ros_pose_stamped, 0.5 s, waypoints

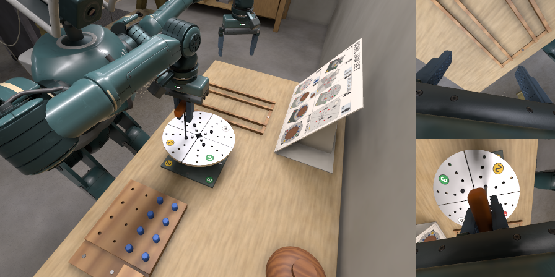R 371 -32 198, 0 1 -100, -100 -4 0, 17. L 381 349 203, 0 1 -100, -84 -54 -1, 106. Base. Camera 592 -429 617, -24 62 -75, 91 40 5
right_pose: {position: {x: 0.3706, y: -0.0320, z: 0.1981}, orientation: {x: -0.721, y: 0.693, z: 0.002, w: 0.003}}
right_gripper: {position: 0.0171}
left_pose: {position: {x: 0.3806, y: 0.3486, z: 0.2034}, orientation: {x: -0.877, y: 0.481, z: 0.001, w: 0.004}}
left_gripper: {position: 0.1062}
base: {forward: 0.0000, left: 0.0000, turn_left: 0.000}

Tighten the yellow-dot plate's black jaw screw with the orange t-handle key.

right_pose: {position: {x: 0.3716, y: -0.0304, z: 0.1974}, orientation: {x: -0.976, y: 0.219, z: 0.000, w: 0.001}}
right_gripper: {position: 0.0000}
left_pose: {position: {x: 0.3803, y: 0.3484, z: 0.2032}, orientation: {x: -0.877, y: 0.481, z: 0.001, w: 0.004}}
